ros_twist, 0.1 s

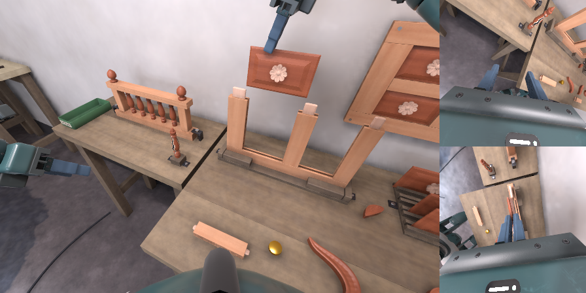R 582 -114 380, 10 24 -96, 90 -43 -1, 5. L 392 321 176, 44 -43 -79, -26 -90 35, 58. Base. Head 0 42. Camera 113 0 501, 74 0 -67, 0 -100 0

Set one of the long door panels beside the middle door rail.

right_twist: {linear: {x: 0.011, y: 0.012, z: 0.000}, angular: {x: -0.25, y: 0.00, z: -0.07}}
right_gripper: {position: 0.000}
left_twist: {linear: {x: 0.000, y: 0.000, z: 0.000}, angular: {x: 0.00, y: 0.00, z: 0.00}}
left_gripper: {position: 0.058}
cmd_vel: {linear: {x: 0.000, y: 0.000}, angular: {z: 0.00}}
head: {pan: 0.00, tilt: 0.00}
